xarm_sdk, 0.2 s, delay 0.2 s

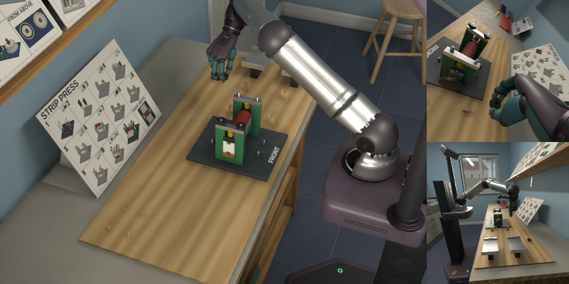R 569 -248 160, 1 0 -100, 23 97 1, 20, tips 15 28 124, 24 63 125, 6 63 125, -10 43 56, -22 42 51. Base. Camera 15 1202 1237, 28 -70 -66, -93 -38 0
arm.set_servo_cartesian([568.7, -247.5, 160.3, 179.6, 0.7, 166.7])
arm.set_gripper_position(173)
arm.move_thumb(15.4, 28.4, 124.0)
arm.move_index(24.4, 62.8, 125.2)
arm.move_middle(6.0, 63.1, 125.3)
arm.move_ring(-10.2, 42.8, 56.1)
arm.move_little(-21.8, 42.0, 50.8)
base.move(0.0, 0.0, 0.0)

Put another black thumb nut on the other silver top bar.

arm.set_servo_cartesian([504.9, -209.5, 197.3, 179.4, 0.4, 194.8])
arm.set_gripper_position(48)
arm.move_thumb(16.0, 35.9, 122.0)
arm.move_index(23.4, 59.3, 124.3)
arm.move_middle(6.3, 58.7, 123.8)
arm.move_ring(-10.3, 43.1, 56.1)
arm.move_little(-21.1, 41.1, 51.4)
base.move(-0.1, 0.0, 0.0)
